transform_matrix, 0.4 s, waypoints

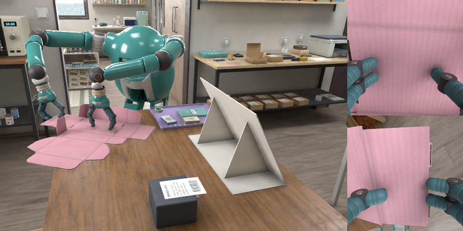R 549 -267 10, 2 24 -97, -7 -97 -24, 46, tips 0 -30 129, 12 33 132, -12 33 132. L 582 -5 19, 1 1 -100, -5 -100 -1, 73, tips 0 44 145, 12 -45 146, -12 -45 146. Base. Camera 1647 545 545, -91 -18 -38, -20 98 2
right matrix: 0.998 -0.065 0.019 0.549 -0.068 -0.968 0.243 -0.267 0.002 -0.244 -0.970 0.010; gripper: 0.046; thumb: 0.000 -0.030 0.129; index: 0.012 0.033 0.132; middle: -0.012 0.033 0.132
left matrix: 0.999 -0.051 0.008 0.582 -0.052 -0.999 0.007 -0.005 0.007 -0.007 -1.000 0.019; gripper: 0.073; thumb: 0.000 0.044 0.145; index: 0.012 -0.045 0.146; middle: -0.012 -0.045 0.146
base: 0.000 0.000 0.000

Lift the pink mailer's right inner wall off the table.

right matrix: 0.998 -0.063 0.017 0.551 -0.065 -0.965 0.254 -0.238 0.000 -0.255 -0.967 0.048; gripper: 0.027; index: 0.012 0.021 0.129; middle: -0.012 0.020 0.129
left matrix: 0.999 -0.051 0.005 0.582 -0.051 -0.998 0.020 -0.005 0.004 -0.021 -1.000 0.000; gripper: 0.075; thumb: 0.000 0.049 0.146; index: 0.012 -0.041 0.147; middle: -0.012 -0.044 0.147
